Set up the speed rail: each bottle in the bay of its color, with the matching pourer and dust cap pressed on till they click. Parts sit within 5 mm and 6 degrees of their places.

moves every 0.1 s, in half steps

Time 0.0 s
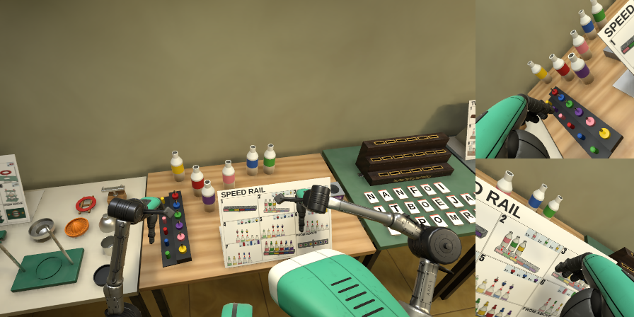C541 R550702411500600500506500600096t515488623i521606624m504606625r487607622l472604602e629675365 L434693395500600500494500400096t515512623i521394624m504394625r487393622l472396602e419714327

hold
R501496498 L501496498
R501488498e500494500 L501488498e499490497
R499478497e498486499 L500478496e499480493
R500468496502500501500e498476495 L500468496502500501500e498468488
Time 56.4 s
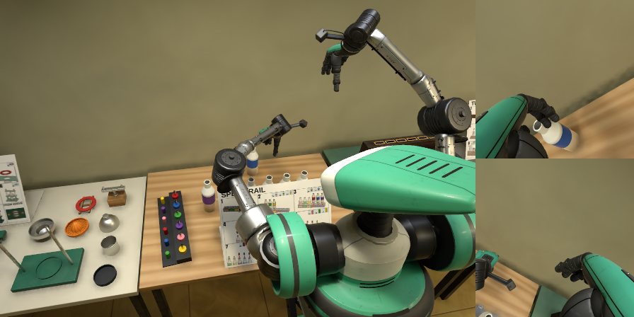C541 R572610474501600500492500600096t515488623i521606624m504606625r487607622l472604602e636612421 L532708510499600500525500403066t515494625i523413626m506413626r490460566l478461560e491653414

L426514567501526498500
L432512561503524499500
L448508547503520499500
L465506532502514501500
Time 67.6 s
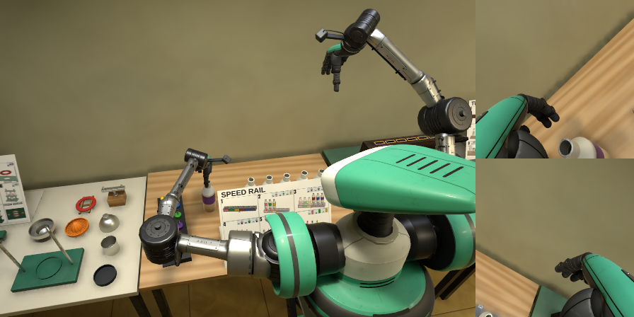C541 R572610474501600500492501600096t515488623i521606624m504606625r487607622l472604602e637612421 L466714467500600500501500400066t515494624i524413625m506413626r490460566l479461560e450661360

L496562498
L498578499
L500578500e502508510
L500566500t500497500i500503500m500503500
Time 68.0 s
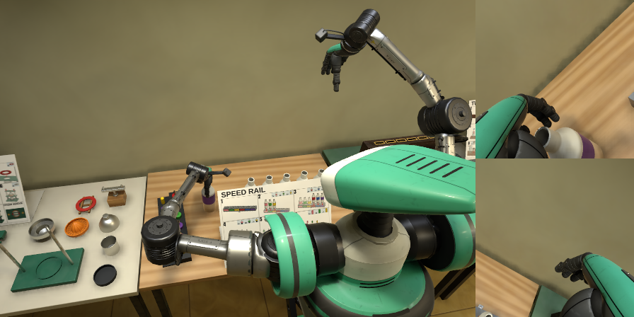C541 R572610474501600500492501600096t515488623i521606624m504606625r487607622l472604602e637612421 L466730467500600500501500400066t515494624i524413625m506413626r490460566l479461560e450663361

L498542499t500495500i500505500m500505500
L501524498i500505500
L500508500t499496500i500505500m500506500
Lt499496500i500505500m500505500
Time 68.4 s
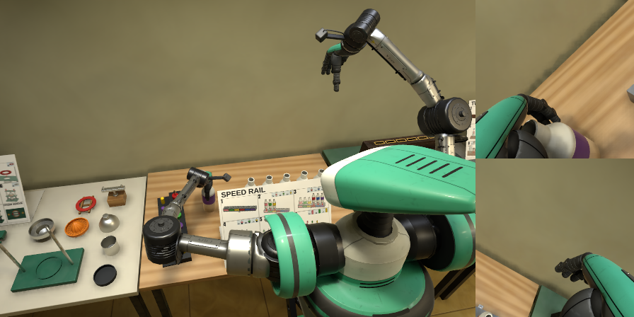C541 R572610474501600500492500600096t515488623i521606624m504606625r487607622l472604602e636612421 L466734467500600500501500400054t515488624i524419625m506419626r490460566l479461560e450664362

L500500500t500496500i500505500m500506500
Lt500496500i500505500m500501499
Lt500499500i500501500m500501499
Lt501490499i499504499m500505498r500500499l500500499
Lt501481497i499508499m500510498r500500497l500500497
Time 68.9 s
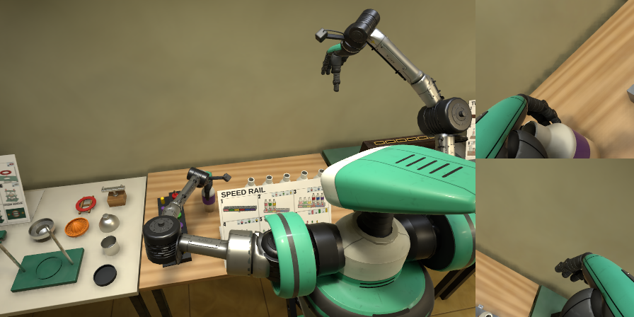C541 R572610474501600500492501600096t515488623i521606624m504606625r487607622l472604602e636612421 L466734467500600500501500400051t515487625i524422625m506421625r490460566l479461560e450664362

Lt502474495i499512498m500513497l501500497
L500496500t501476495r500500497
L502484501t501475495i499513498m499514497r500500497l501499498
L508470506500502500500l501500498
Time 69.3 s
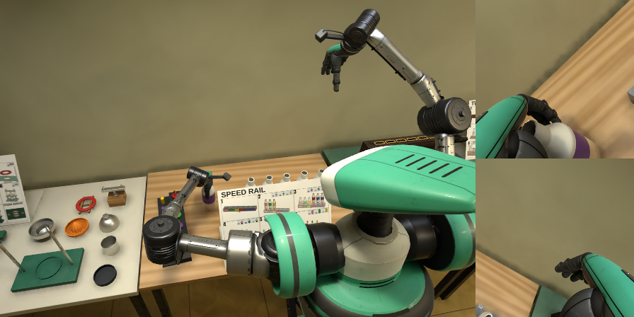C541 R572610474501600500492501600096t515488623i521606624m504606625r487607622l472604602e636612421 L466733467500600500501500400048t515485624i524423625m506422625r490460562l479460556e450664362

L525462522500504500500r500500497l500500498
L544460541500508500500r500500497l500500498
L562456555499508502500
L572454560499508502500r500499498l500499498
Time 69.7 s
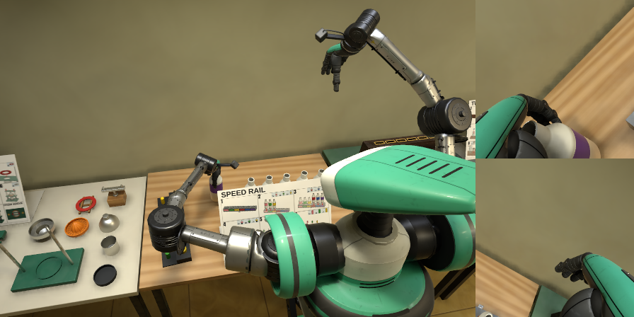C541 R572610474501600500492500600096t515488623i521606624m504606625r487607622l472604602e636612421 L476724477499600500496500400048t515486624i524423625m506422625r491460559l479460553e452663369

L577454561500508500500e528484571
L580452558500508500500e532480569
L582452554502508501500r499499498l500499499e535482566
L582452550502510501500
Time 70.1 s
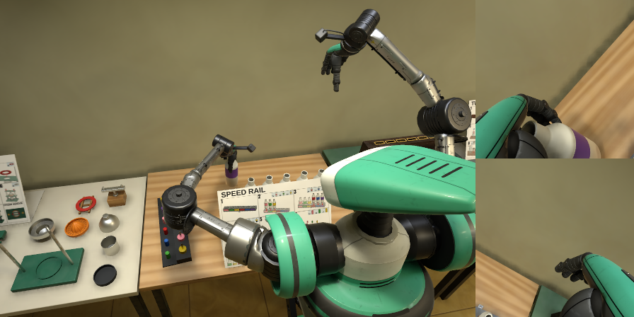C541 R572610474501600500492501600096t515488623i521606624m504606625r487607622l472604602e636612421 L493714489499600500490500401048t515486624i524423625m506422625r490459557l478459552e458660384

L584450546500510500500
L589452542500508500500r500498499l500500499
L590452538502508501500
L591452534502508501500e552476552
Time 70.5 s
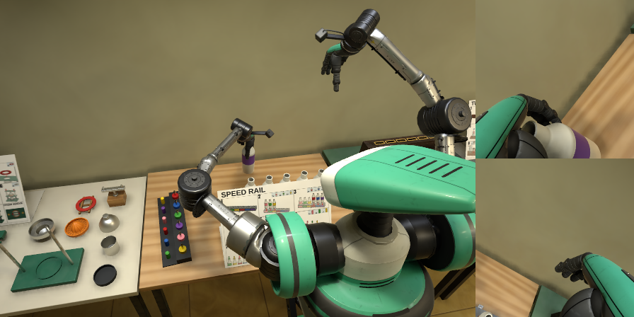C541 R572610474501600500492501600096t515488623i521606624m504606625r487607622l472604602e636612421 L509705498499600500484500401048t515486624i524423625m506422625r490457556l478459551e468657397

L593452529500508500500e555476549
L594452522500508500500e555478542
L595452516501508498500e555476538
L597452513503508499500
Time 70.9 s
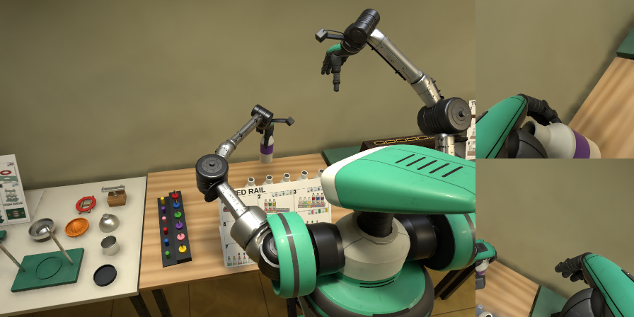C541 R572610474501600500492501600096t515488623i521606624m504606625r487607622l472604602e636612421 L531694504500600500477500403048t515486624i524423625m506422625r490457556l478459551e479652407

L598454506502510501500
L599456500500510500500
L600458494500508500500
L600462489500508500500e560476520
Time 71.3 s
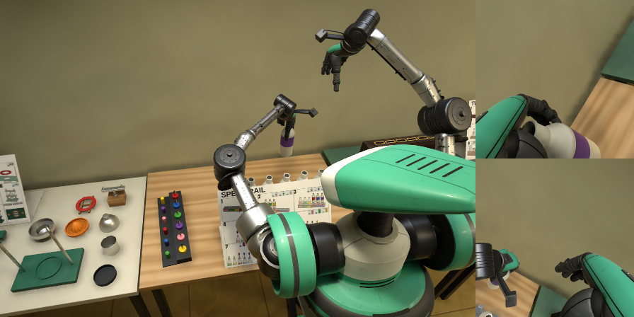C541 R572610474501600500492501600096t515488623i521606624m504606625r487607622l472604602e636612421 L553685504500600500471500404048t515486624i524423625m506422625r490457556l478459551e492648414

L600464482502508501500e559476517
L601466476500508500500e557476512
L602468470501508498500
L599478466501508498500
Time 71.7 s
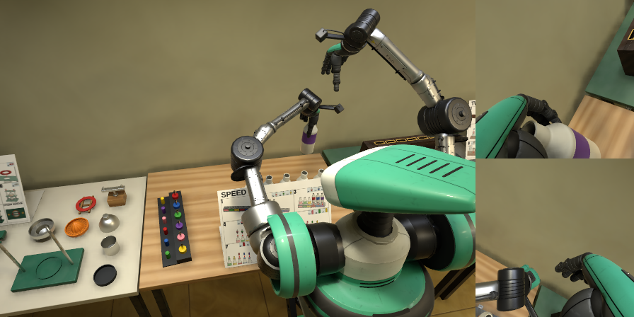C541 R572610474501600500492501600096t515488623i521606624m504606625r487607622l472604602e636612421 L575679500500600500465500406048t515486624i524423625m506422625r490457556l478459551e504643417

L599488462500508500500
L597496458500510500500
L594516454500510500500
L585536454500508500500e539504503
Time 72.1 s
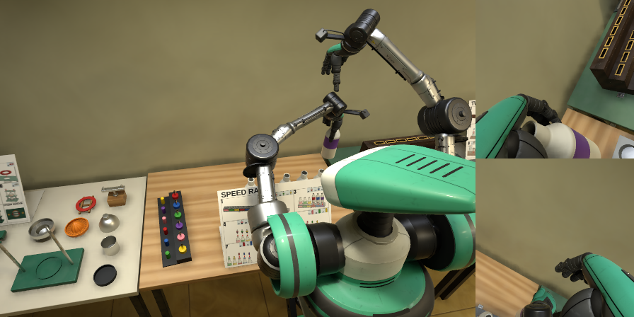C541 R572610474501600499492501600096t515488623i521606624m504606625r487607622l472604602e636612421 L593679493500600500460500409048t515486624i524423625m506422625r490457556l478459551e515642419

L566564460500508500500e527516505
L547582471501508498500e516528508
L530598482499508497500e504544509
L515602490500508500500e498548508
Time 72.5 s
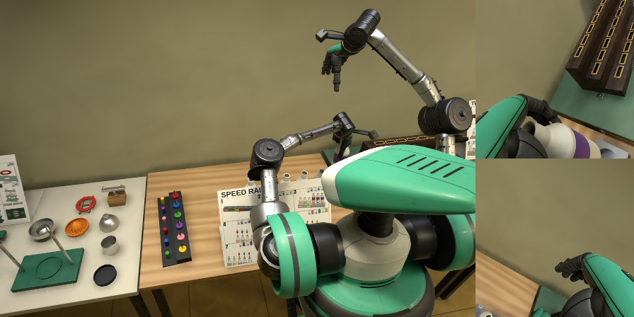C541 R572610474501600500492501600096t515488623i521606624m504606625r487607622l472604602e637612421 L605698486500600500454500411048t515486624i524423625m506422625r490457556l478459551e519647421

L505598494500510500500e498546508
L503582499500510500500e498536504
L501564498
L499550497500504500500
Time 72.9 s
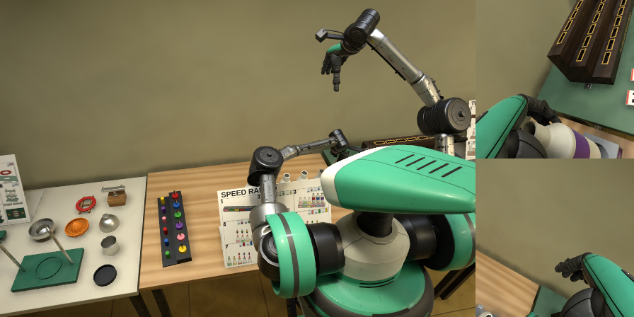C541 R572610474501600500492501600096t515488623i521606624m504606625r487607622l472604602e636612421 L605714486499600500449499414048t515486624i524423625m506422625r490457556l478459551e519656422

L499528497
hold
hold
L500498500
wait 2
L500498500
